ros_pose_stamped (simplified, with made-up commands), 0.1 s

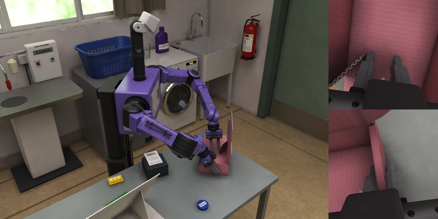R 471 -115 830, 57 -2 -82, -3 -100 1, 13. L 464 70 834, 13 -29 -95, -99 4 -15, 30. Base. Camera 402 -1347 1889, -15 86 -49, 99 15 -3
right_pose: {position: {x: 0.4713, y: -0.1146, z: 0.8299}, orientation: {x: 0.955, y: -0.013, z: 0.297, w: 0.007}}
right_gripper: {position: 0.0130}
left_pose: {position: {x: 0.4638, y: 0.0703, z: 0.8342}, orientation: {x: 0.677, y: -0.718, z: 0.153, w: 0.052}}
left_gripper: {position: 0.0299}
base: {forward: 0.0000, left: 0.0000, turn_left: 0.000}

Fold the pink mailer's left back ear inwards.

right_pose: {position: {x: 0.4723, y: -0.1143, z: 0.8219}, orientation: {x: 0.955, y: -0.013, z: 0.296, w: 0.006}}
right_gripper: {position: 0.0044}
left_pose: {position: {x: 0.4651, y: 0.0859, z: 0.8888}, orientation: {x: 0.690, y: -0.716, z: 0.100, w: 0.044}}
left_gripper: {position: 0.0300}
base: {forward: -0.0001, left: 0.0000, turn_left: 0.000}
